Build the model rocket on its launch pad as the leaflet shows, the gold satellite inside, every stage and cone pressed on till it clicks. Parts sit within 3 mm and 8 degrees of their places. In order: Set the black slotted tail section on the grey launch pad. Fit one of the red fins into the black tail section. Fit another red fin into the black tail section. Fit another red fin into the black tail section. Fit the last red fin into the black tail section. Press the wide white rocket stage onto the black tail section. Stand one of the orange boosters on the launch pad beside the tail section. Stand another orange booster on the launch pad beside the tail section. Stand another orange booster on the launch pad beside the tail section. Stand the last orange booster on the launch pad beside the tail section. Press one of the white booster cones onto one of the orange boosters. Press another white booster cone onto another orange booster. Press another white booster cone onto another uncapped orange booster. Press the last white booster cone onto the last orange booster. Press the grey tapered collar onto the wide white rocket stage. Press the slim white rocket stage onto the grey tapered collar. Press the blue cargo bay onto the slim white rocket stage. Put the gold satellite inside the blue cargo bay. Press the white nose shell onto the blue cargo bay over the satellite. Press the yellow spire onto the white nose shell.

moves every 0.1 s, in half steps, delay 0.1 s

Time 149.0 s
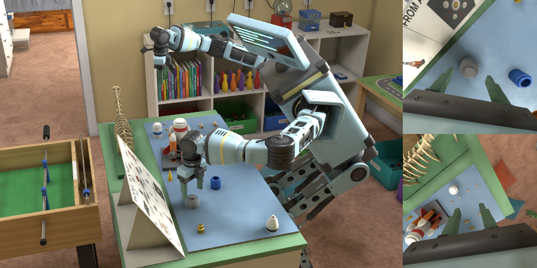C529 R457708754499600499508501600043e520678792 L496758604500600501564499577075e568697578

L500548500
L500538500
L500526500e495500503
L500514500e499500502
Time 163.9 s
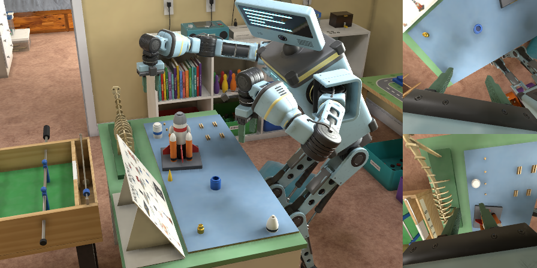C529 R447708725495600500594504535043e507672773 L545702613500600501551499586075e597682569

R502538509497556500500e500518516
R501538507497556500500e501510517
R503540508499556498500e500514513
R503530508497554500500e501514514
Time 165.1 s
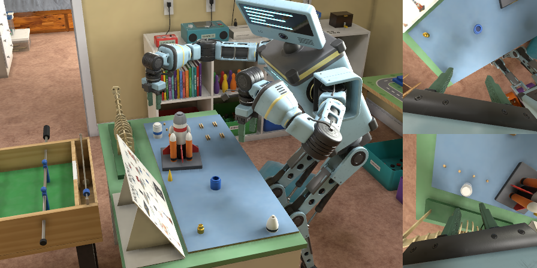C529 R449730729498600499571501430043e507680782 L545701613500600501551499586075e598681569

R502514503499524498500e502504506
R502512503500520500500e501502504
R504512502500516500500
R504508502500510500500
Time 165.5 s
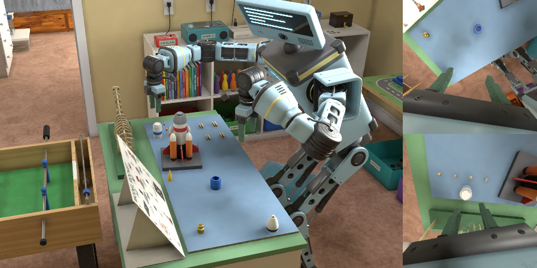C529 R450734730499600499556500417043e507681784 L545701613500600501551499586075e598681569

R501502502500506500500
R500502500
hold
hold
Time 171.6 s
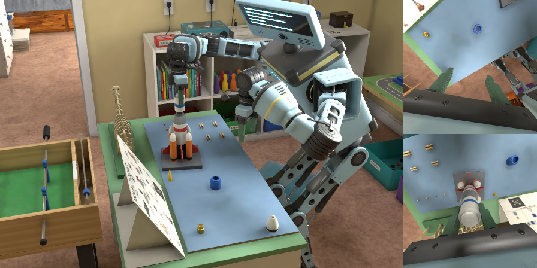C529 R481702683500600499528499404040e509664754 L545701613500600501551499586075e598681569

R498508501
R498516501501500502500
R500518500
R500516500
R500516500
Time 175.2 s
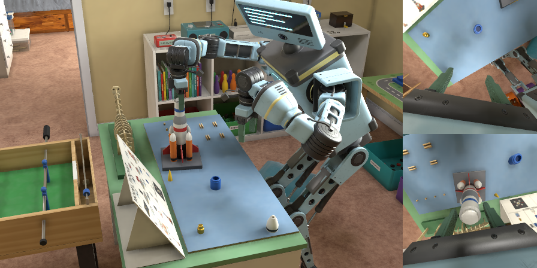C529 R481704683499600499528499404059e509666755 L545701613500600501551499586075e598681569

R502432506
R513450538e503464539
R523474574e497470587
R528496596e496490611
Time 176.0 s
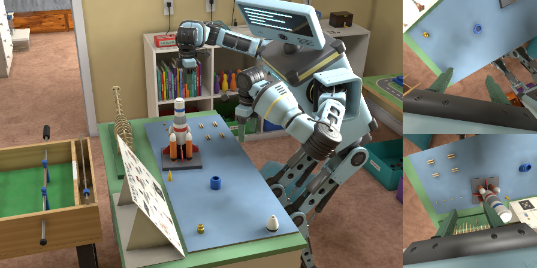C529 R489694710498600499528500404059e510659780 L545701613500600501551499586075e598681569

R532528598e524518598
R532530598
R530528596
R530528596
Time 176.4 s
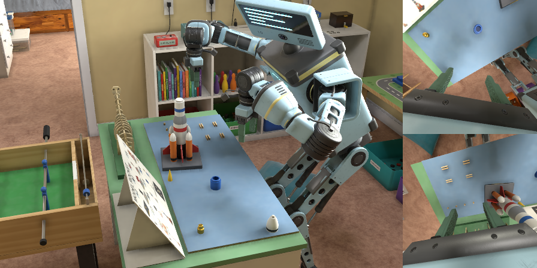C529 R496701732498600499528500404059e515664802 L545701613500600501551499586075e598681569

R531526593
R529524584
R523520571
R515516552
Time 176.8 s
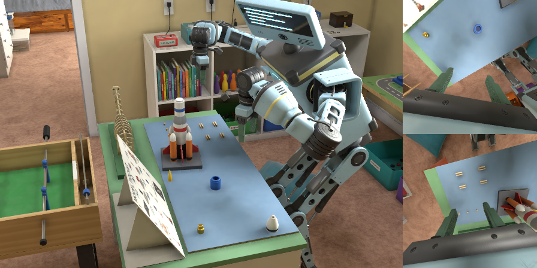C529 R502706751498600499528500404059e525669821 L545701613500600501551499586075e598681569

R511510533
R504504515
hold
hold
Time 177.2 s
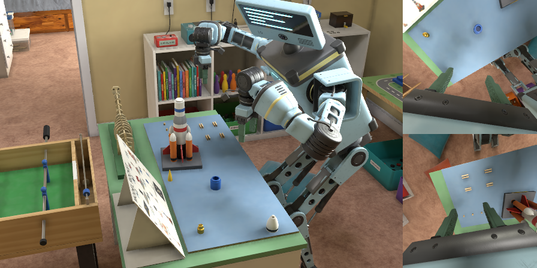C529 R504708757498600500528500404059e531672828 L545701613500600501551499586075e598681569

hold
B500499499
B500495489
B500487472
B500479457
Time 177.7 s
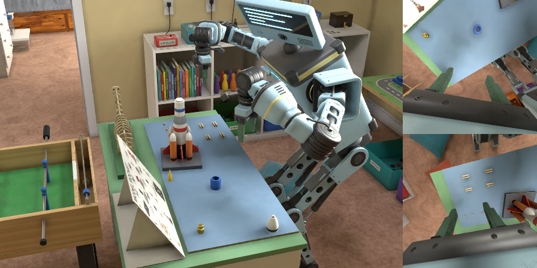C529 R504708759498600500527500404059e532672830 L543701614500600501552499585075e596681570

B500475451
B500477455
B499484468
R503498494 B499494486
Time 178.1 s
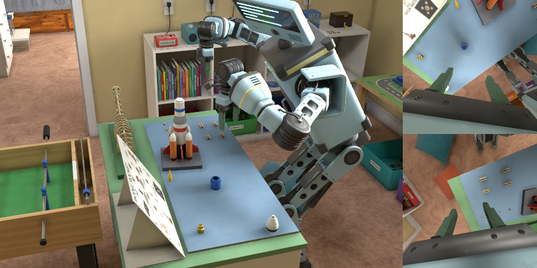C529 R508708785498600500514500401059e546672851 L528701637500600501563499578075e574681585

hold
hold
hold
hold
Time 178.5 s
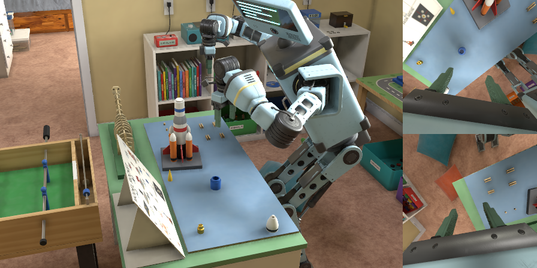C529 R510708789498600500511500401059e549672854 L526701640500600501565499576075e571681588

hold
hold
hold
L496524496e510498495
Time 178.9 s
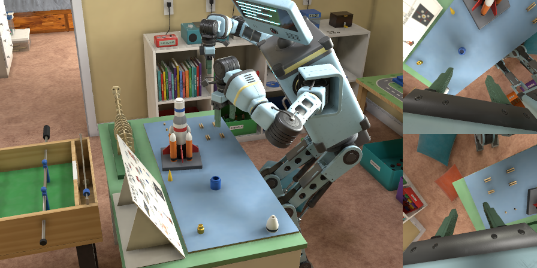C529 R510708789498600500511500401059e549672854 L526701640500600501565499576075e571681588

L491552492e526494486
L488580487e529502486
L484598485500500500484e523520489
L482608484
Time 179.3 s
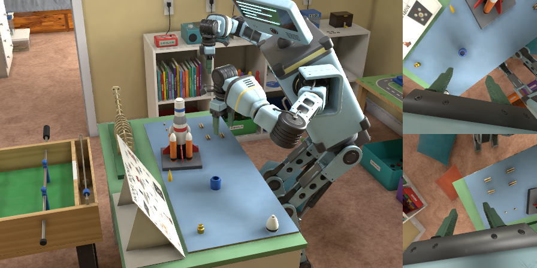C529 R510708789498600500511500401059e549672854 L524712638500600501565499576075e575681586

L481610483499500501500
L482610484
L484606485
L487598488
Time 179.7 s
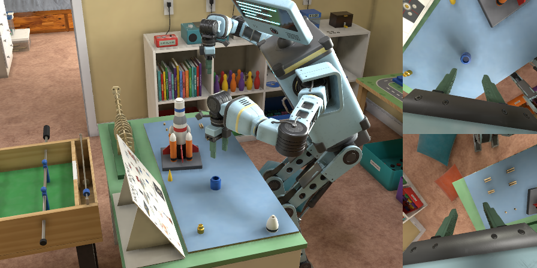C529 R510708789498600500511500401059e549672854 L520736635501600501565499576059e578689585

L490586491
L493560493
L497538497
L500518500
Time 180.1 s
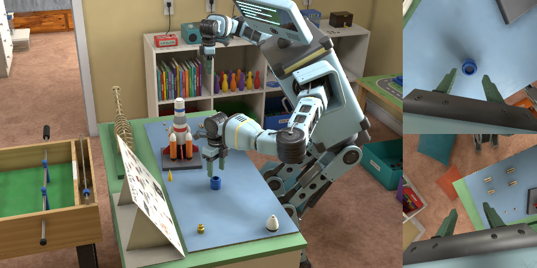C529 R510708789498600500511500401059e549672854 L518754633500600501565499576059e578695586

hold
hold
hold
hold
L500514500500502500500e497496500
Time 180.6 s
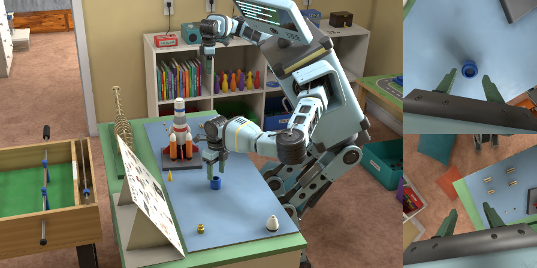C529 R510708789498600500511500401059e549672854 L518756633500600501565499576059e578696586

L500532500
L500542500
L500544500
L500534500
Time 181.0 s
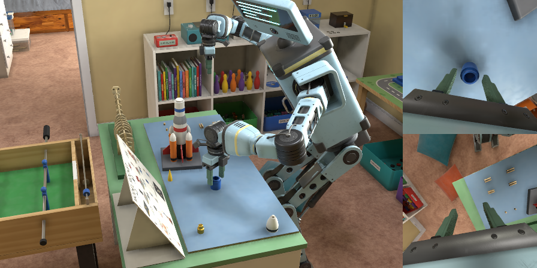C529 R510708789498600500511500401059e549672854 L518763633500600501565499576059e578697586

L500524500
L500512500
L500506500
hold
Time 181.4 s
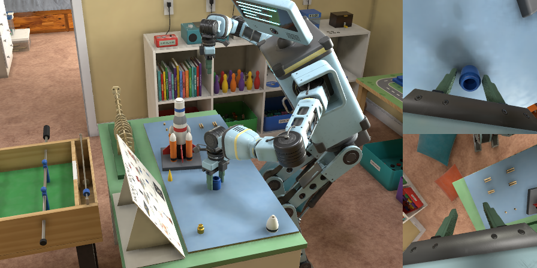C529 R510708789498600500511500401059e549672854 L518768633500600501565499576059e578699587

hold
L500500500500500500460
L500500500500500500460
L500500500500500500460
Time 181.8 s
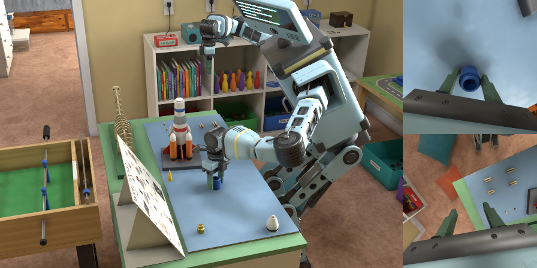C529 R510708789498600500511500401059e549672854 L518768633500600501565499576045e577699587

L500500500500500500460
hold
hold
L499476504
L495450509
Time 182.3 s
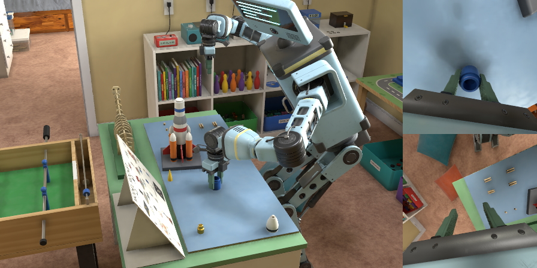C529 R510708789498600500511500401059e549672854 L518768633500600501565499576041e577699587

L484428521
L474414536
L467410546500500500500
L465410549
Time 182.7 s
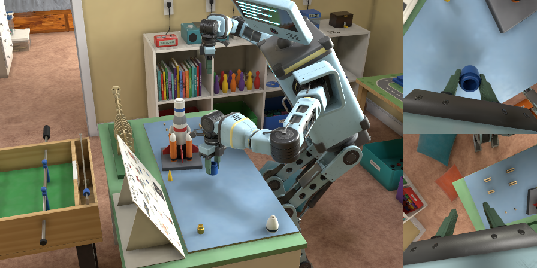C529 R510708789498600500511500401059e549672854 L513751638500600501566500575041e573696588

L465412549e444470530
L463412550e443466535
L463412550e444468539
L465414552e443464543
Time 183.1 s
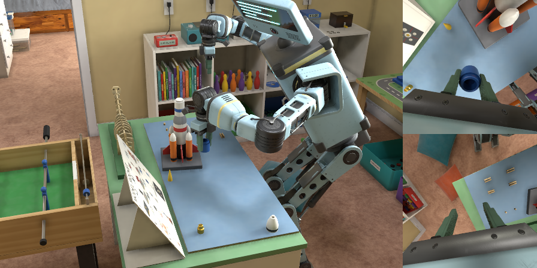C529 R510708789498600500511500401059e549672854 L506731649500600501566499575041e561690595

L466414550e447450544
L465412549e456426544
L463412550e459418549
Re500504500 L463414550e466418553
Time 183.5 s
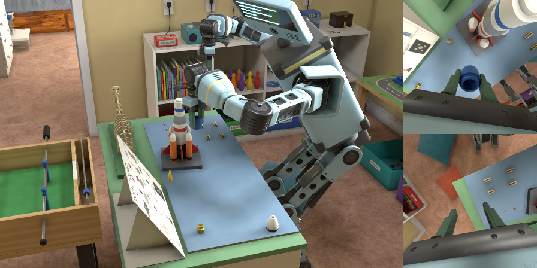C529 R510708789498600500511500401059e549672854 L498712660500600501566499575041e550678604

L463414550e469420558
L462414552e473426564
L461428556e477430571
L458440559e476442578
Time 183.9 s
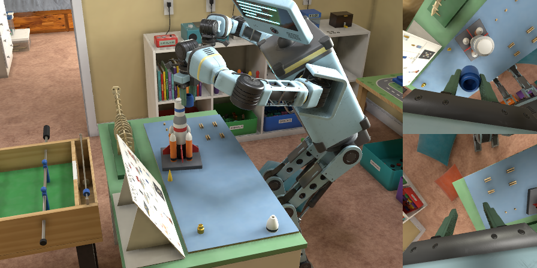C529 R510708789498600500511500401059e549672854 L490694672500600501566499575041e542661617

L459468558e476468572
L465502549
L478522531
L491526513
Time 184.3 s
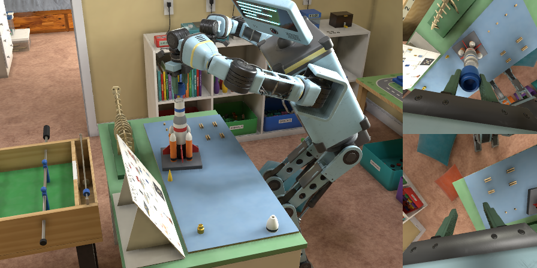C529 R510708789498600500511500401059e549672854 L481689683500600501566499575041e537653633

L499516501
hold
L500502500
hold
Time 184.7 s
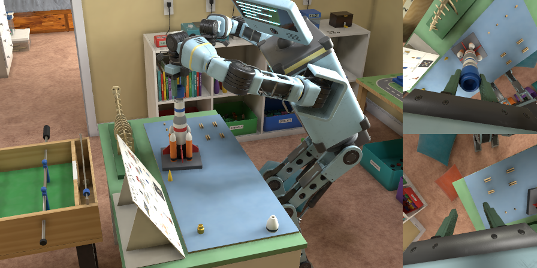C529 R510708789498600500511500401059e549672854 L481692684500600501566499575041e536655634

hold
hold
L500506500
L500514500500502500500
L500518500
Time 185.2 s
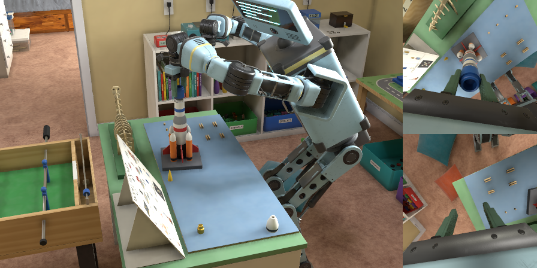C529 R510708789498600500511500401059e549672854 L481693684500600501566499575041e536655633

L500516500
L500516500
L500514500
L500508500
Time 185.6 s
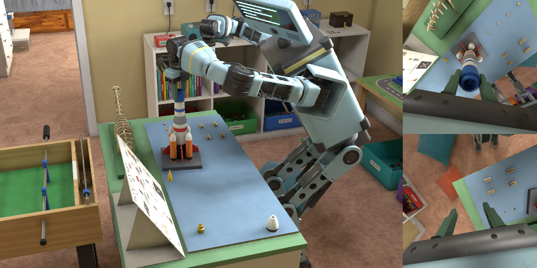C529 R510708789498600500511500401059e549672854 L481697684500600501566499575041e536657633

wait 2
L500512500
L500522500
L500530500
L499536499500500497500
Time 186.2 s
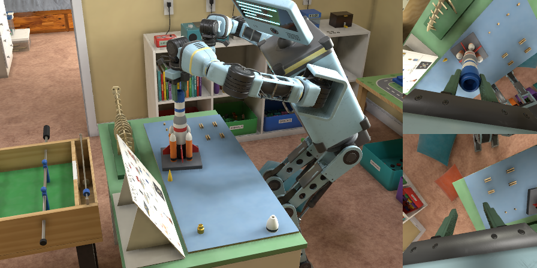C529 R511708789498600500511500401059e549672854 L481697684499600501566500575041e536658632

L499538499
hold
hold
L497520500
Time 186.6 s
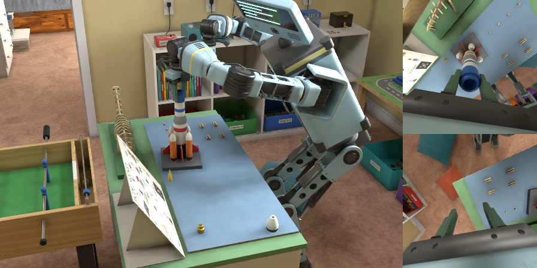C529 R511708789498600500511500401059e549672854 L481697684499600501566500575041e536658632

L497506500
L499496499
L500488500
hold
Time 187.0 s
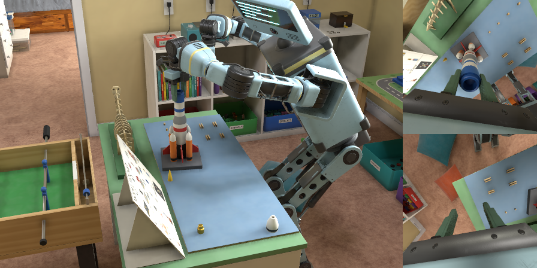C529 R510708789498600500511500401059e549672854 L480697684501600501566499575041e535658633

L501492501
hold
hold
hold
L500504500
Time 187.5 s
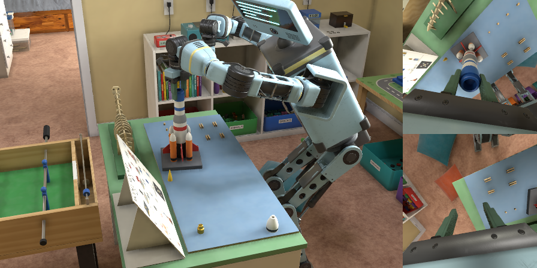C529 R510708789498600500511500401059e549672854 L481696684500600501566499575041e536657633

L500508500500500500519
L500508500
hold
hold
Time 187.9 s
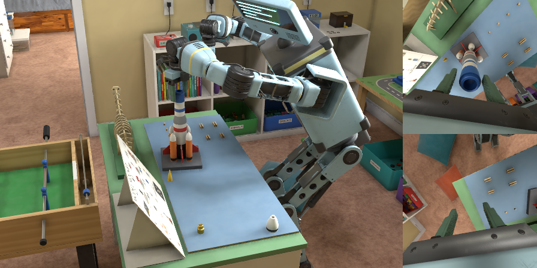C529 R510708789498600500511500401059e549672854 L481697684500600501566499575060e536658633

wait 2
L500476500
L500450500
L501432501
L502432494
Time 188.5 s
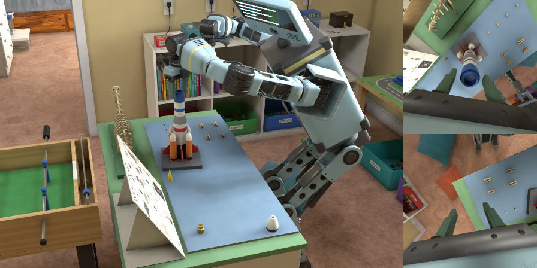C529 R510708789498600500511500401059e549672854 L481692684500600501566499575060e536655634

L507460456e518476476
L515494414500500500476e534480434
L518524398e536502417
L518544401e536520417
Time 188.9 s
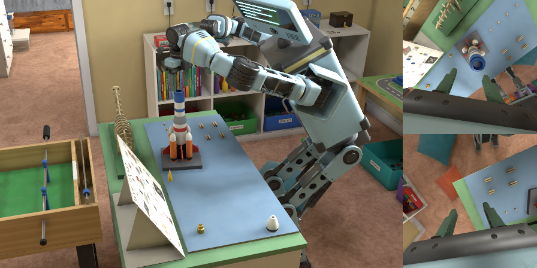C529 R510708789498600500511500401059e549672854 L482683675500600501566499575053e540650629

L517558406
L516560410
L516560410
L517560408500502500500
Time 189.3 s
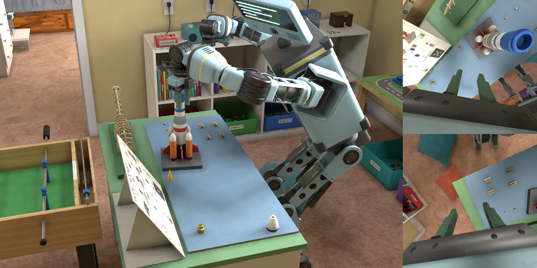C529 R510708789498600500511500401059e549672854 L487695654500600501566499575036e548656611

L517560408
L516560410
L516560410
L517560411
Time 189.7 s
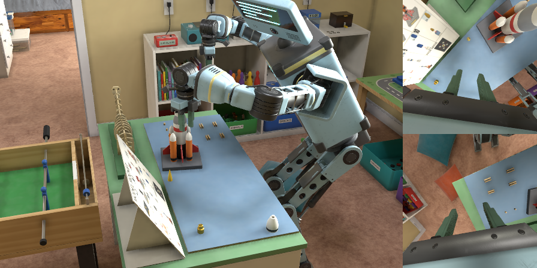C529 R510708789498600500511500401059e549672854 L490708634500600502567499574036e558664599

L517560411e542524465
L517560408e542524468
L517560408e538524472
L517562411
